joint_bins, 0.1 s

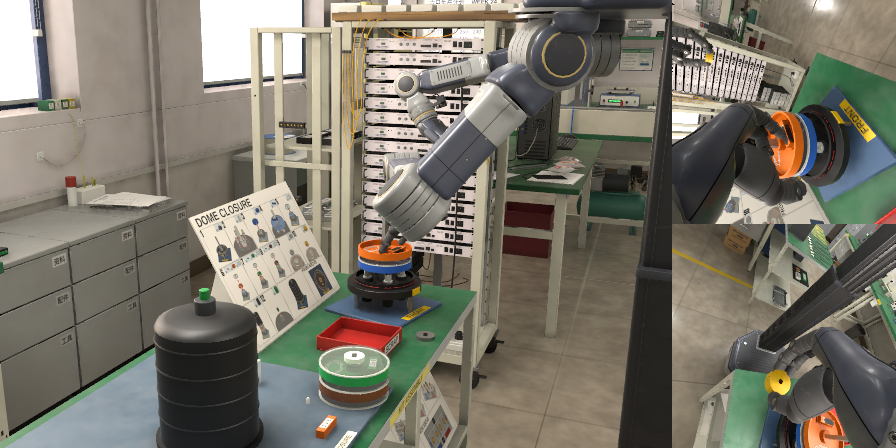R joints 54 86 -105 66 111 -107 -149, 410 -364 287, 0 0 -100, -95 32 0, 24, tips 15 25 124, 23 64 125, 6 64 126, -10 43 56, -22 42 51. L joints 31 43 -96 91 47 -41 -48, 432 -71 181, 47 -9 -88, 18 98 -1, 40, tips 15 -9 125, 15 -85 126, 6 -44 74, -10 -40 65, -22 -39 59. Torso joints 770. Base. Camera -111 1341 611, 42 -87 -25, -90 -44 0

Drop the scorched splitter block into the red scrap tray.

128 128 128 128 128 128 128 23 128 128 128 128 128 128 128 128 128 128 128 128 128 128 128 111 129 137 119 125 128 133 97 128 128 128 128 128 128 128 128 128 128 128 128 128 128 128 128 128 128 128
